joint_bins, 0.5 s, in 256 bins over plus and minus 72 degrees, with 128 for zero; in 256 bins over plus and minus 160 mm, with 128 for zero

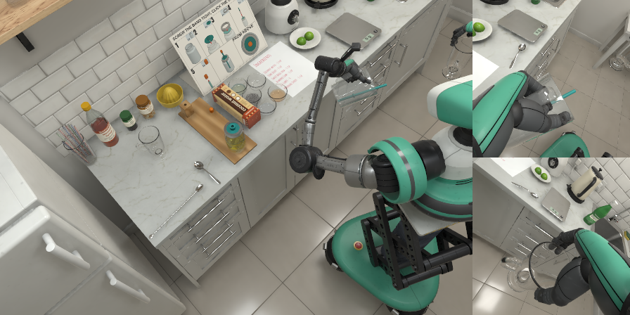R joints 67 91 -40 119 98 -71 5, 429 -329 1132, 1 1 -100, 91 42 1, 73, tips 15 4 124, 23 93 126, 6 92 125, -10 43 56, -22 42 50. L joints 55 38 -24 109 88 -93 49, 438 81 1128, -46 -56 -69, -88 38 28, 0, tips 30 -30 126, 20 -32 78, 5 -34 77, -9 -31 73, -21 -35 73. Torso joints 282. Base. Camera -365 694 2229, 52 -5 -85, -30 -95 -12

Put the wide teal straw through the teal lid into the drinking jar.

128 129 128 128 128 128 128 156 128 128 128 128 128 128 128 128 128 128 128 128 128 128 128 128 128 128 128 128 128 128 0 128 128 128 129 128 128 128 128 128 128 128 128 128 128 127 128 133 134 128
